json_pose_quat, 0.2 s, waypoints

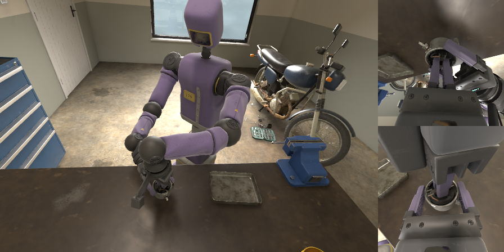R 439 161 79, 16 94 -30, 99 -16 0, 59. L 440 162 93, -17 -3 -98, 19 -98 0, 6. Camera 654 402 573, -63 -47 -62, -64 77 7
{"right": {"position": [0.439, 0.161, 0.079], "rotation": [0.383, -0.613, -0.522, -0.453], "gripper": 0.059}, "left": {"position": [0.440, 0.162, 0.093], "rotation": [0.009, 0.992, 0.093, -0.088], "gripper": 0.006}}

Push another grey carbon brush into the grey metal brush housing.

{"right": {"position": [0.439, 0.160, 0.079], "gripper": 0.049}, "left": {"position": [0.440, 0.162, 0.088], "gripper": 0.005}}
